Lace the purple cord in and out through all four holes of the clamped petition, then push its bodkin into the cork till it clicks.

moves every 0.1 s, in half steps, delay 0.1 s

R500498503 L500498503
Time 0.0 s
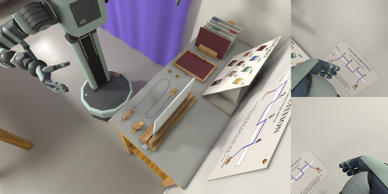C560 R427618340599493508508506400081t513490603i518589604m503590605r489590602e313637386 L515574393489497401403480512081t513510603i518411604m503411605r489410602e514575505

B503499501
B512495505
B524491509
B535487513
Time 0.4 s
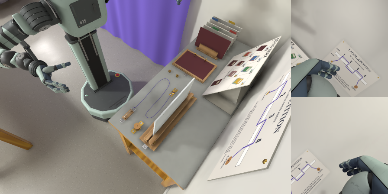C560 R430617337599492509509505401081t513490603i518589604m503590605r489590602e316637379 L517573391490496401402481511081t513510603i518411604m503411605r489410602e516575501

B544484517
B551482519
B554481520
B555480521
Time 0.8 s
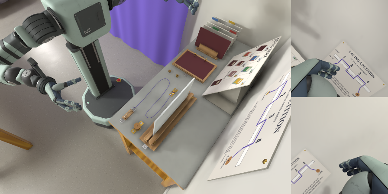C560 R446618317599493514515506401081t513490603i518589604m503590605r489590602e330637354 L530574375495497400402480505081t513510603i518411604m503411605r489410602e522575487

B552481521
L497498507 B547483518
B539486515
B529489511
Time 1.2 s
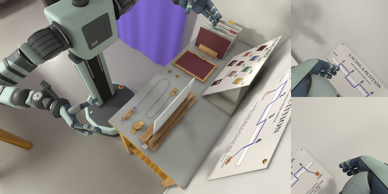C560 R463618299598493520520506402081t513490603i518589604m503590605r489590602e344637331 L543574362501497400402480500081t513510603i518411604m503411605r489410602e529575474

B517494507
hold
hold
hold
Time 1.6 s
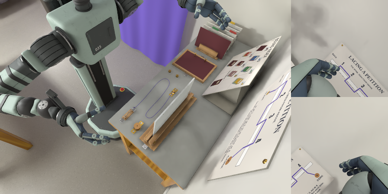C560 R466618296597492521521506402081t513490603i518589604m503590605r489590602e347637326 L546574360502497400402480499081t513510603i518411604m503411605r489410602e531575471

hold
hold
hold
hold
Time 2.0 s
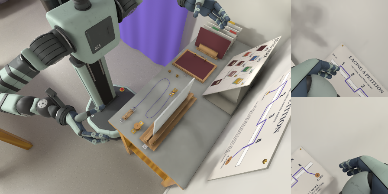C560 R466618296598493521521506402081t513490603i518589604m503590605r489590602e348637326 L546574360502497400402480499081t513510603i518411604m503411605r489410602e531575471

hold
hold
hold
hold
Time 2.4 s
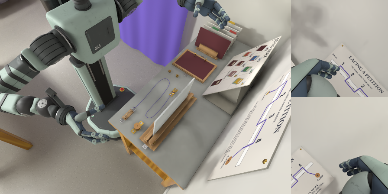C560 R466618296598493521521506402081t513490603i518589604m503590605r489590602e348637326 L546574360502497400402480499081t513510603i518411604m503411605r489410602e531575471

Li499500500m500508500r500503501
Li497500500m500529494r500520500
Li496500500m501546476r501549484
Li496500500m502541464r502550462
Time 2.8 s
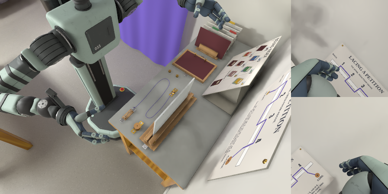C560 R466618296598493521521506402081t513490603i518589604m503590605r489590602e348637326 L546574360502497400402480499071t513510603i515411604m503442597r489436601e531575471

Lm502522468r502531458
hold
Lm500502494
Lm500500496r500500495
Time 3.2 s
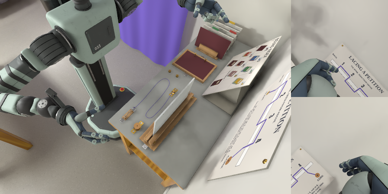C560 R466618296598493521521506402081t513490603i518589604m503590605r489590602e348637326 L546574360502497400402480499061t513511603i513411604m505464566r491467559e531575471

hold
Ri499500500m500492500r500497501
Ri497500500m500471494r500480499 Lr500500499
Ri496500500m501454476r501451484
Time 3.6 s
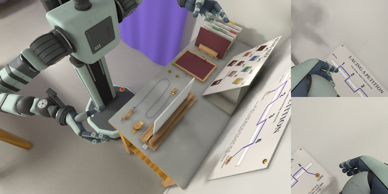C560 R466618296598493521521506402081t513490603i517589604m503577605r489583603e348637326 L546574360502497400402480499061t513511603i513411604m505463563r491467556e531575471

Ri496500500m502459464r502450462
Rm502478468r502469458
hold
Rm500498493r500500488
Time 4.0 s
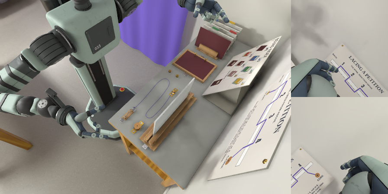C560 R466618296598493521521506402061t513489603i513589604m505537567r491533561e348637326 L546574360502497400402480499061t513511603i513411604m505463563r491467556e531575471

Rm500500496r500501495
R502498504498498501500t500502501i500493502m500500497 L498502501t500498501i500507502
R508500507495494503500t500506501i500490498 L495512498503502496500t500494501i500510498
R517502511488490504500t500508500i500488493 L488528495504506491500t500492500i500512493
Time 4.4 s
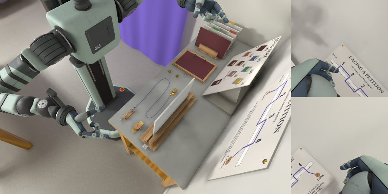C560 R467618297597494523523504403056t513491604i513582605m505537563r491534556e348636325 L546575360501498400402481499056t513509604i513418605m505463563r491467556e531576471

R531506520480482506500t500510496i500490489 L482550491508512485500t500490496i500510488
R545508526473472509500t500509494i500491489 L475570486512514480500t500491494i500509489
R559510535465466511500i500491493 L468588483516516476500i500509494
R566512540461464512500i501491497 L464596478518518475500i501509498
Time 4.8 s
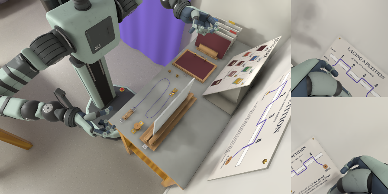C560 R476620302591506541541489410033t512506606i513568592m505536563r491534556e353628317 L540590356492507401400495507033t512494606i513432592m505463563r491467556e535581470

R568514543460464510500t500498491i501490500 L461600478518518475500t500502491i501510500
R567516546459462508500t499501488i500495500 L459600478518516475500t499499489i501505500
R568516548458462506500t500506491i501495500 L456598480520514474500t500494491i501505500e527544465
R571516549457462504500t501509494i501496500 L454598481521512475500t501491494i501504500
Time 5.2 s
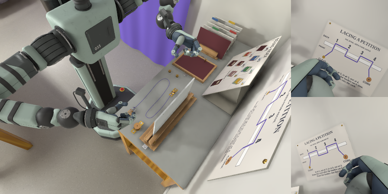C560 R490624311576527559565468431027t513508593i514559592m505536563r491534556e369608305 L532612351484523404403512519028t513492594i514441592m505463563r491467556e540589464

R573516549456462503500t501510497 L454598481521510475500t501490497
R573516548458464502500t501510499i500498500 L453596484522510477500t501490499
R572516550459464499500 L449596489525508478500i500501499
R573518552459462499500t500503499i501493497m500500499r500500499 L446594492526508477500t500497499i501507497m500500498r500499499e510532434
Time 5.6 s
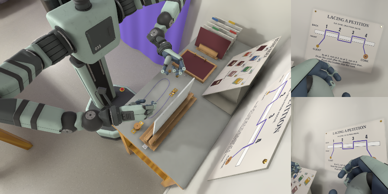C560 R506629321558548566580452465014t514519591i515556592m505536563r491534556e393596300 L522634347483542411407525529014t514481591i515444592m505463563r491467556e544597453

R573518552458462497500t500498500i500500499m500501500 L445594495526506477500t500502500i499500500m500500499e507534427
R570518551460464496500t500501500i499502500m500501500 L443592499527506479500t500499500e506556429
R565516547464466496500t500502500i500500501m500500501 L443582503526506482500t500498499i499500500e509606452
R560514545465468498500t501509497i501492497m500500498r500500499 L446574506525504482500t501491497i502508496m500500498r500500499e505638475
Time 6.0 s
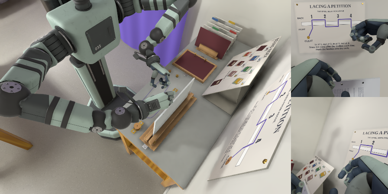C560 R520634331541566563584445503013t514521590i515555591m505537562r491534555e416592302 L510654346488561422414532539013t514479590i514445592m505463562r491466555e546611439

R562518549464468496500t501501500i500501500m500499500r500500501 L447574510527504483500t500499500i500499500m500500501r500501501e492638484
R568520552461466494500t500500501 L438580515534504482500t500500501e477628474
R572520555459464495500i499505502m500500501 L432584518538506482500r500500501e462626470
R572520555457464496500 L430586517544506484500e449626472
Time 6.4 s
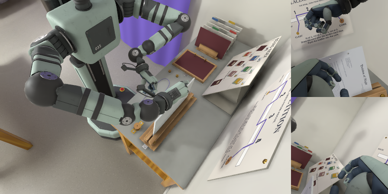C560 R535639341528582551576449540010t514523590i515555591m505536562r491534556e438591311 L498672349495579439419532549010t514477590i515445591m505463562r491467556e541640434

R569520554459466495500 L432586517547506487500
R564520552462468493500 L432584518548508488500
R551516545468474494500 L439580514543508491500
R536512533475482495500 L453578509535506493500
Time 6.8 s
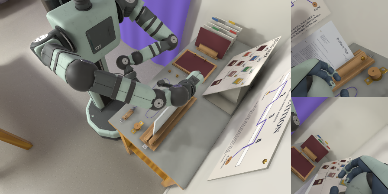C560 R549644351521592532562462569011t514523591i514556592m505536562r491534556e456594325 L485691354500595469424520561011t514477590i515444591m505463563r491466556e527662428

R519506519485490497500 L470564502525504496500
R506502508 L483548498514502497500
R501498502499498498500 L492530497
R498498501 L497516499
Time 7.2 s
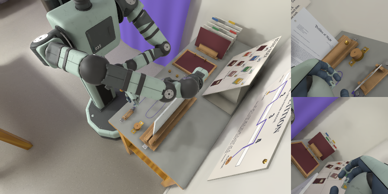C560 R552645353521594527557466575011t514523591i514556592m505536562r491534556e460596329 L481702354502598481425514565011t514477590i515444591m505463563r491466556e522667426

hold
L498500501
hold
hold
hold
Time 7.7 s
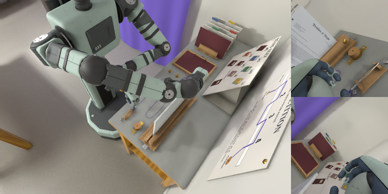C560 R552645353521594527557466575011t514523591i514556592m505536562r491534556e460596329 L481703354502598480425514565011t514477590i515444591m505463563r491466556e522666426

hold
R496498502
R495498503
hold
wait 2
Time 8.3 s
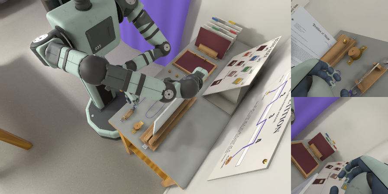C560 R551645353521594527557466575011t514523591i514556592m505536562r491534556e460596328 L481703354502598480425514565011t514477590i515444591m505463563r491466556e522666426

L501510502
L504522500
L506530499
L505534497
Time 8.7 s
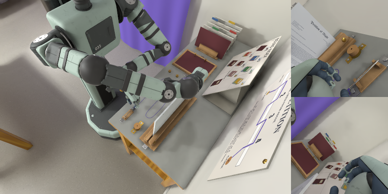C560 R551645353521594527557466575011t514523591i514556592m505536562r491534556e460596328 L482707354502598480425514565011t514477590i515444591m505463563r491466556e523666426

R496498502 L503528496
L501518497
L499508498498500501500
L498502501
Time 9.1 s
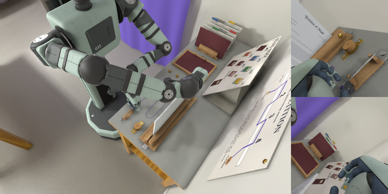C560 R551645353521594527557466575011t514523591i514556592m505536562r491534556e460596328 L482712353502598480425514565011t514477590i515444591m505463563r491466556e523665425

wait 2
L498500501t500498500i500502500
L500502500t500495500i500505500
hold
Li501505500
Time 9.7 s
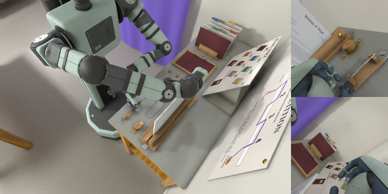C560 R551645353521594527557466575011t514523591i514556592m505536562r491534556e460596328 L482712353501598480425514565007t514474591i515447592m505464563r491466556e523665425

Li501505500
Lt500499500i500505500
Lt500498500i500505500
Lt500497500i500505500
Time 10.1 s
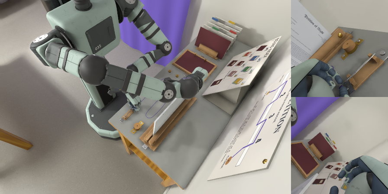C560 R551645353521594527557466575011t514523591i514556592m505536562r491534556e460596328 L482712353501598480425514565001t514472591i515453592m505464563r491466556e523665425

Lt501496500i501505499
Lt500496500
Lt500500499i500501500
Lt500498498i500503498m500500499r500500499
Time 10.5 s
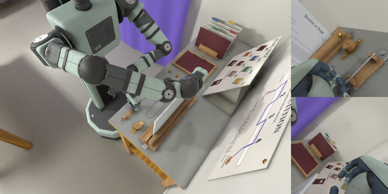C560 R551645353521594527557466575011t514523591i514556592m505536562r491534556e460596328 L482712353501598480425514565000t514469591i516456592m505464562r491466556e523665425

Lt501496497i501505497m500500497r500500497
hold
Lt501494498i501505497m500500497r500500498
L498494501m500500497r500500498
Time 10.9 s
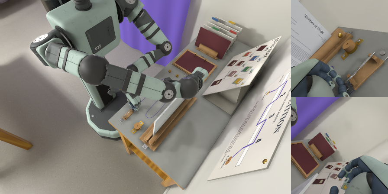C560 R551645353521594527557466575011t514523591i514556592m505536562r491534556e460596328 L482712353501598480425514565000t515468590i516458591m505463560r491466553e523665425

L498488501i501505497r500500498
L499480503498500501500t501494497i501506496m500500498r500500498
L502470504497500504500t501493496r500499498
L508464507489496510500t501492496i500508495m500499498
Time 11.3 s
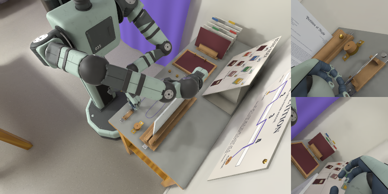C560 R551645353521594527557466575011t514523591i514556592m505536562r491534556e460596328 L483709353501598479425514565000t515468590i518458591m505463557r491466551e523665427

L518464513482492518500
L531466520476488531500t501490495i500509494r500499499
L539468522470486538500
L533476519475488534500t502489494i502510493m500500499r500500499
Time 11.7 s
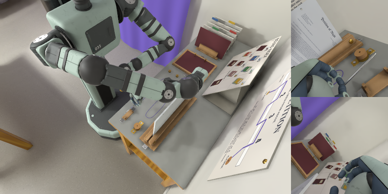C560 R551645353521594527557466575011t514523591i514556592m505536562r491534556e460596328 L487701355486593465419509558000t514468590i516458592m505462555r491464549e531661439

L523482513484490526500
L515486510490492523500t503488493i503511492m500500499r500500499
L514486509489492522500e427572584
L515484508488492520500e419562565
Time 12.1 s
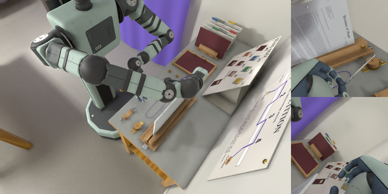C560 R551645353521594527557466575011t514523591i514556592m505536562r491534556e460596328 L492697358470583453414498551000t514468590i516458592m505462554r491464548e522672457

L516482505490494516500e400566541
L520488508495492516500e404558515
L521490509496490518500e444532489
L519490510498492517500i503512492m500500499r500499499e500506479
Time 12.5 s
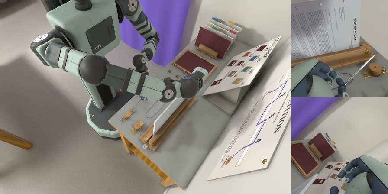C560 R551645353521594527557466575011t514523591i514556592m505536562r491534556e460596328 L496694359462576447412489547000t514468590i516458592m505463554r491464548e505683462

L516492510497494515500e531488481
L516492510498494517500e540480490
L519484510497490524500e554468492
L530474514499486537500e577446496
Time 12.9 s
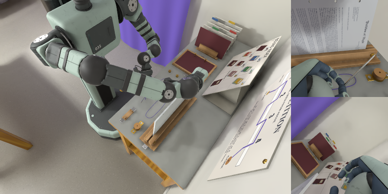C560 R552645353521594527557466575011t514523591i514556592m505536562r491534556e460596328 L499692361455569443412478543000t514468590i516458592m505463553r491463547e513679460

R496500500 L537468519502482546500e590428507
R498504501 L543462522506476554500e588414517
R498510501 L544458524507474557500e577408525
R498516501 L543456522510472558500e565406529
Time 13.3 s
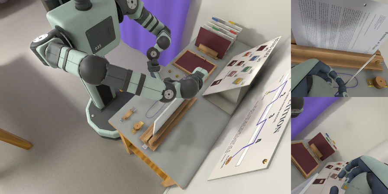C560 R552646353521594527557466575011t514523591i514556592m505536562r491534556e460596328 L508684365443552436420448529000t514468591i516458592m505463553r491463547e531661463

R496524502 L542454523512472557500e552408529
R498528501500502500500 L539454522514472556500e538414530
R498530501 L538454521514472556500e527422526
R498532501 L538452521515472555500e520428526
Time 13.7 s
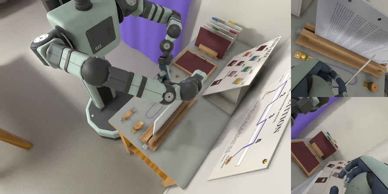C560 R552651353521594527558466574011t514523591i514556592m505536562r491534556e461599328 L517674369440533427445417508000t514468591i516458592m505463553r491463547e540643470

R498532501 L537454519516474552500e514436522
R500526500 L535460515513476545500e509444518
R497522499 L529468512511480537500e506462511
R497514499 L517476507507486526500e505474502
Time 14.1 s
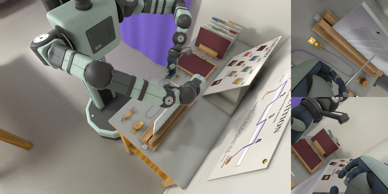C560 R553658354521594527558466574011t514523591i514556592m505536562r491534556e462603329 L525664373445519419478403492000t514468591i516458592m505463553r491463547e542631475

R496508500 L508486503506494515500
L503494501
L498496501501500502500
hold
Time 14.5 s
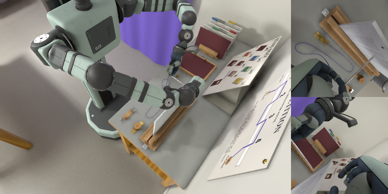C560 R553660353521594527558466574011t514523591i514556592m505536562r491534556e462604329 L528662374447517417489401487000t514468591i516458592m505463553r491463547e542629475

hold
hold
L497500499
L496500497
L495500498
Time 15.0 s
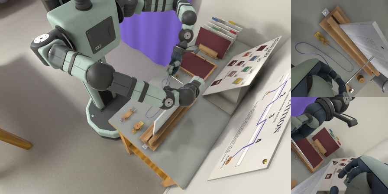C560 R553660353521594527558466574011t514523591i514556592m505536562r491534556e462604329 L528662373447517417489401487000t514468591i516458592m505463553r491463547e542629474

R496498500
hold
hold
L501498497499498498500
L506498495
